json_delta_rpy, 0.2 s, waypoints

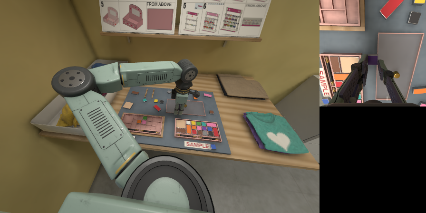R 621 -46 871, 0 -1 -100, 100 2 0, 23. Base. Camera 233 10 1344, 64 8 -76, 13 -99 0

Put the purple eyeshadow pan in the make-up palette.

{"arm": {"position": {"x": -30.6, "y": 58.3, "z": -0.3}, "rotation": {"roll": 0.4, "pitch": 0.5, "yaw": -0.5}, "grip": 0.00}, "base": {"forward": -0.2, "left": 0.2, "turn_left": 0.0}}
